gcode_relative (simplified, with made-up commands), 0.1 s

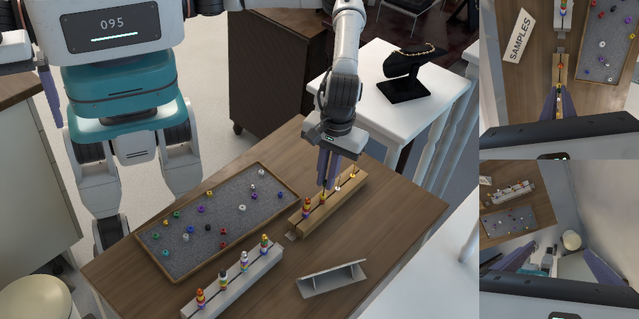R 425 -200 384, 0 0 -100, 0 -100 0, 128. L 479 383 106, 0 0 -100, -78 -62 0, 11. Camera 1153 -36 966, -66 21 -72, 30 95 0

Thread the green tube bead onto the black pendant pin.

T2 G91 G1 X0.0 Y-0.6 Z-2.1 A0.0 B0.0 C0.0 S7.7
